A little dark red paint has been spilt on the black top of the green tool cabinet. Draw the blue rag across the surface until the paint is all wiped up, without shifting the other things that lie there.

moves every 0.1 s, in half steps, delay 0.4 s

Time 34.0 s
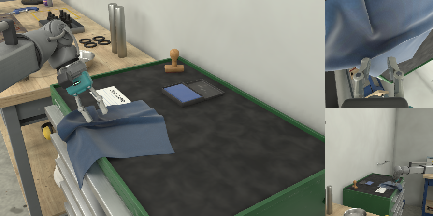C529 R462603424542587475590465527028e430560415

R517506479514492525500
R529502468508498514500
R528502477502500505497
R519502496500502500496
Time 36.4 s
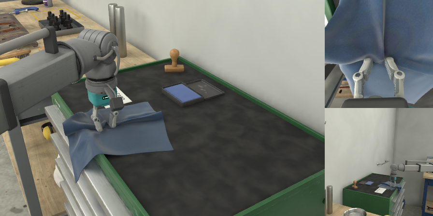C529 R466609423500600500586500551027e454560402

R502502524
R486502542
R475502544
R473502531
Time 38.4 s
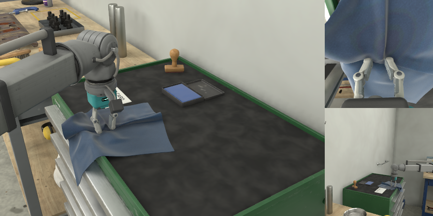C529 R466608421500600501586500551027e454560400

R615502456
R622502478
R621502497
R617502514
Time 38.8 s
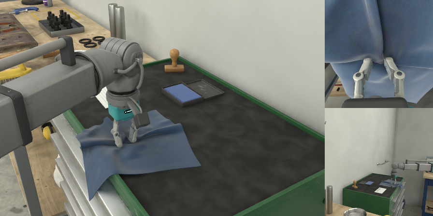C529 R482608406499600501586500551027e465560387

R604502525
R578502525
R550502519
R527502513
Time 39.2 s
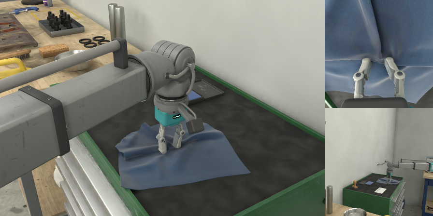C529 R507608402499600500586501551028e488560383

hold
hold
hold
R501502503500500500500
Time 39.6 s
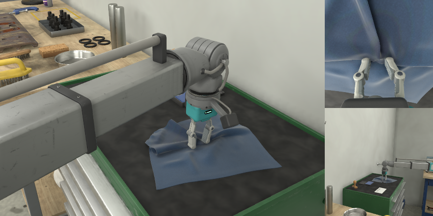C529 R521608406498600500586501551028e503560389

hold
hold
hold
R503502503499502497540
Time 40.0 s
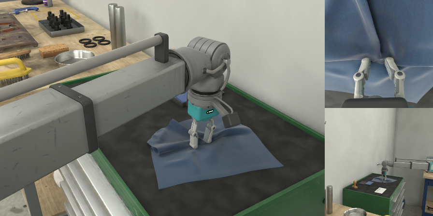C529 R521608406499600500586501551028e504560389

R503502503498500499540
R501502503498500499539
hold
hold
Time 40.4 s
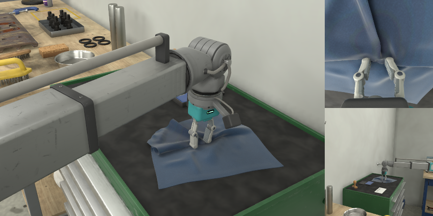C529 R521608406498600501586501551028e504560389

hold
hold
hold
hold
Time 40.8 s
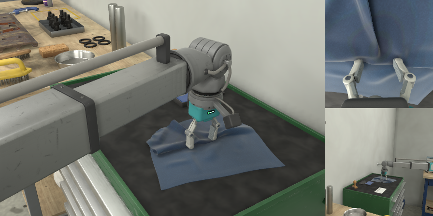C529 R521609407498600500586502551055e504560389

hold
R500498500
R500488500e500488500
R500474500e500474500
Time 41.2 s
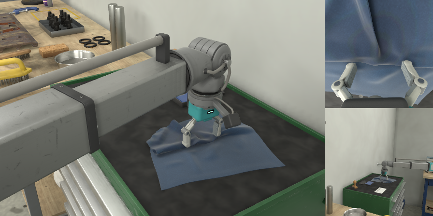C529 R521609407498600500586502551070e504560389

R500460500e500462500
R500448500e500456500
R500442500e500456500
R500444500e500456500
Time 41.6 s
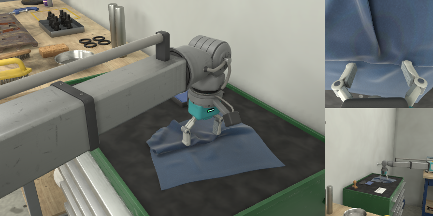C529 R521607407498600500586502551070e504559389

R500444500e500456500
R500444500e500456500
R500442500e498456499
R500444500e498456499
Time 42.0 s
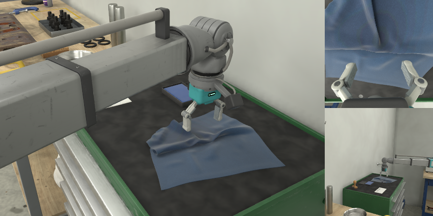C529 R521597407498600500586502551070e504550389

R500444500e498456499
R500450500e498456499
R500462500e498462499
R500480500e498482499
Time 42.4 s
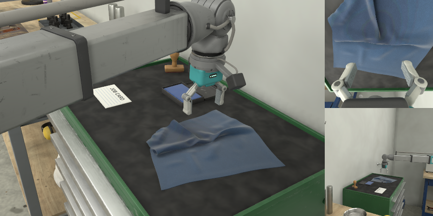C529 R521587407498600500586502551070e504540389

R500496500
hold
hold
hold
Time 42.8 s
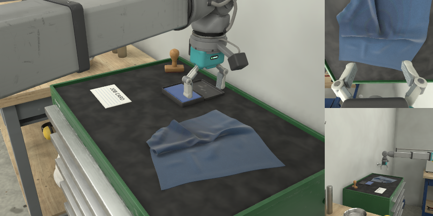C529 R521579407498600500586502551070e504530389

R480500520501502498462
R456500543500502496500
R435500565
R421500577
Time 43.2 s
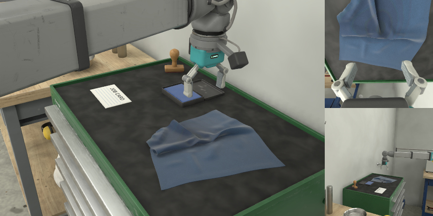C529 R521579407498600500586501551070e504530389

R417500582500502500500
R415500583
R415500583502502501500
R416500581
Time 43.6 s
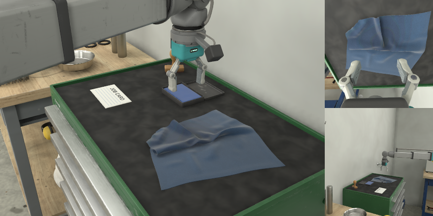C529 R511579417500600500586500550054e496530397

R416500581
R417500582500502500500
R417500582
R419500578
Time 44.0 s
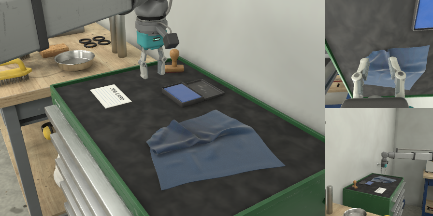C529 R492579435501600500587500549032e480530413

R433500564
R452500546
R477500521
hold
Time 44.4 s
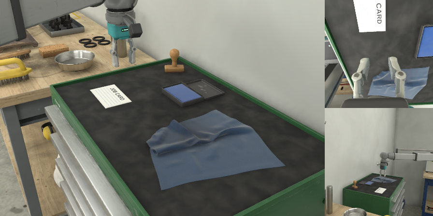C529 R474579453501600500588499548032e464530429

R500500500
hold
hold
R501508498e503508499
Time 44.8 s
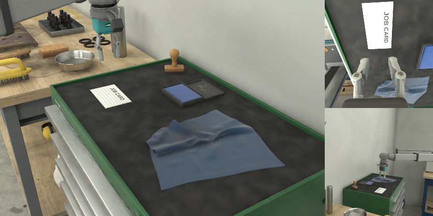C529 R465579462501600500588499548032e454530439

R501522498e503522499
R500538500e502536501
R500550500e502544501
R500558500e502546501
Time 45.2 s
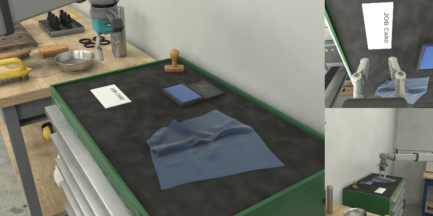C529 R465579462501600500588500548032e454530439

R500556500e502544501
R500556500e502544501
R500558500e502544501
R500556500e502544501
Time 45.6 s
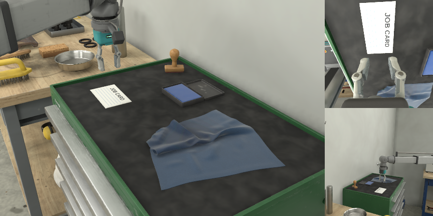C529 R465587462500600500588500548032e454537439

R500556500e502544501
R500550500e502544501
R500540500e500540500
hold
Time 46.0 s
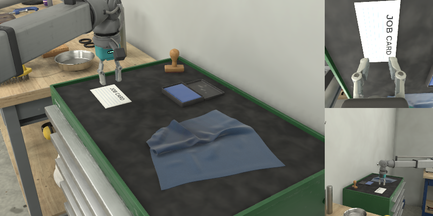C529 R465597462500600500588500548032e454547439

R500504500
hold
hold
hold
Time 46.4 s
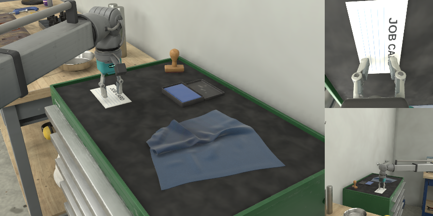C529 R465606462500600500588500548032e454557439

R500500500
R500502500
R500504500
R500506500
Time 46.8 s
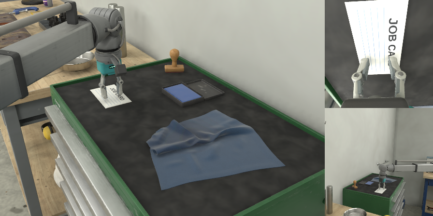C529 R465606462501600500588500548032e454557439

R500508500
R500508500
R500508500
R500508500
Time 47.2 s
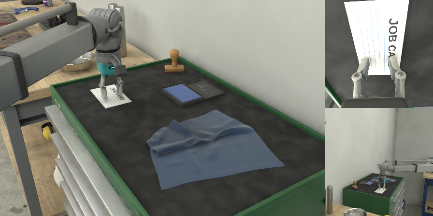C529 R465607462501600500588500548032e454558439

R500500500
hold
hold
hold
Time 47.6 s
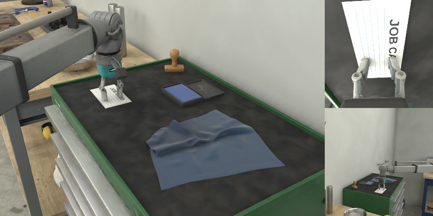C529 R465608462500600500588499548032e454559439

hold
hold
R505500493500498500500
R509500486500496500500
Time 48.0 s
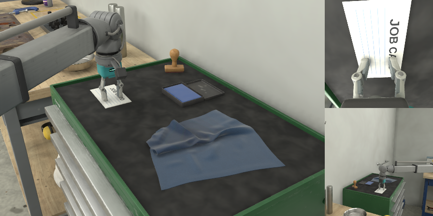C529 R465608462500600500588500548032e454559439

R513500483500496500500
R512500485500496500500
R508500490
hold
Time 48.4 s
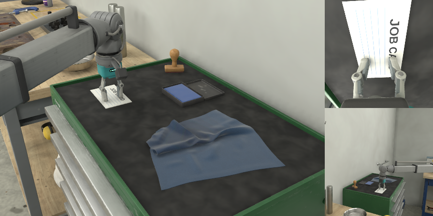C529 R466608461500600500587500549032e455559439

hold
hold
R500496500
R500486500e498486499
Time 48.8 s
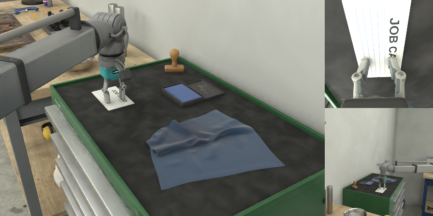C529 R467608458500600500586500551032e456559436

R500472500e498472499
R500456500e500462500
R500446500e500456500
R500442500e498456499
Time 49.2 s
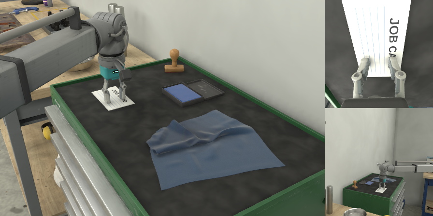C529 R467608458500600500586500551032e456559436

R500444500e498456499
R500444500e498456499
R500444500e499456497
R500442500e499456497
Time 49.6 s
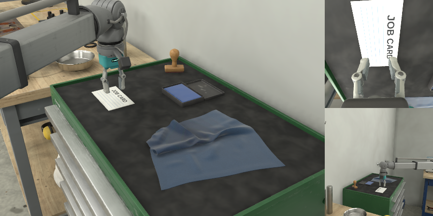C529 R467599458500600500586500551032e456551436

R500444500e499456497
R500444500e499456497
R500452500e499456497
R500464500e499464497
